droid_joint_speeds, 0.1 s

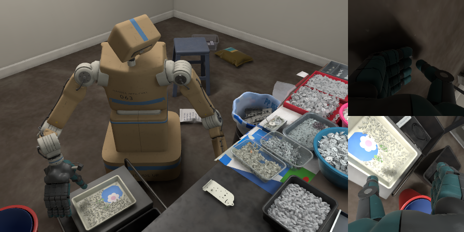R joints 44 41 115 49 -100 45, 647 -252 424, 34 22 -91, 93 -25 28, 156, tips 0 -96 181, 43 93 184, 14 93 184, -14 93 184, -43 93 184. L joints 20 32 59 53 -25 154, 544 497 20, 54 0 -84, 84 -1 54, 12, tips 0 43 180, 43 5 172, 14 5 172, -14 5 172, -43 5 172. Torso joints 23. Camera 1357 188 1457, -78 1 -63, 1 100 0

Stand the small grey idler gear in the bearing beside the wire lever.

[0.00, 0.00, 0.00, 0.00, 0.00, 0.00, 0.00, 0.000, 0.000, 0.000, 0.000, 0.000, 0.000, 0.000, 0.000, 0.000, 0.000, 0.000, 0.000, 0.000, 0.000, 0.000, 0.04, -0.03, -0.06, 0.01, 0.02, -0.05, 0.92, 0.000, 0.000, 0.000, 0.000, 0.000, 0.000, 0.000, 0.000, 0.000, 0.000, 0.000, 0.000, 0.000, 0.000, 0.000, 0.000]
